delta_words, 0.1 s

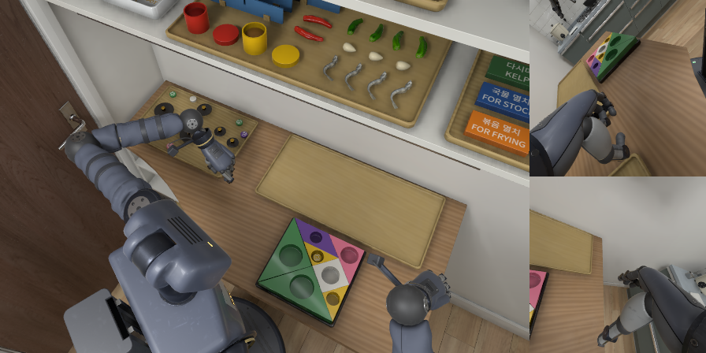R 316 966 249, 0 100 0, 84 0 55, 96, tips 15 -12 123, 21 106 124, 4 106 125, -13 107 122, -28 104 102. L -182 1140 682, 1 100 0, -76 1 65, 20, tips 16 -22 107, 17 -71 108, 6 -44 74, -10 -40 66, -21 -39 60. Base. Camera 2043, -3 86 51, 100 3 0

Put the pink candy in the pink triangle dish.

R right 1t500500500 L left 49 down 4 away 43 ccw 1 tipleft 1 open 1t500500500i500500500m500500500r500500500l500500500
